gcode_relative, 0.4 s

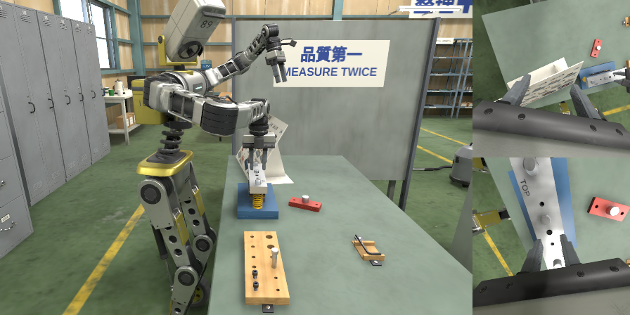R 358 -115 156, 0 1 -100, 99 16 0, 33. L 415 254 439, 28 -9 -96, -29 -96 1, 74. Base. Camera 463 -1130 509, -17 94 -30, 98 18 0

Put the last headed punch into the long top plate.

T1 G91 G1 X20.0 Y-86.3 Z8.4 A-0.3 B0.3 C0.0 S32.6
